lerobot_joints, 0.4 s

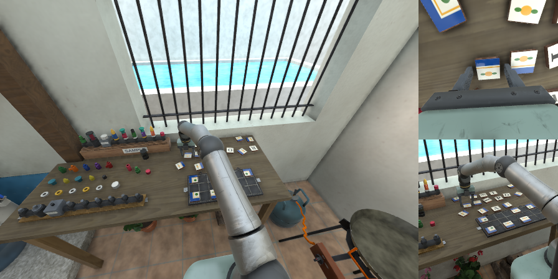R joints -12 65 9 48 -9 67 26, 721 184 22, 0 0 -100, -13 -99 0, 66. Torso joints 500. Camera 18 138 703, 77 -11 -63, -14 -99 0
{"j1.pos": -11.6, "j2.pos": 65.5, "j3.pos": 9.0, "j4.pos": 48.5, "j5.pos": -9.1, "j6.pos": 66.7, "j7.pos": 26.3, "grip.pos": 60, "t1.pos": 500.1}

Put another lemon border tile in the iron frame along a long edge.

{"j1.pos": -11.6, "j2.pos": 65.5, "j3.pos": 9.0, "j4.pos": 48.9, "j5.pos": -9.1, "j6.pos": 66.2, "j7.pos": 26.4, "grip.pos": 35, "t1.pos": 500.2}
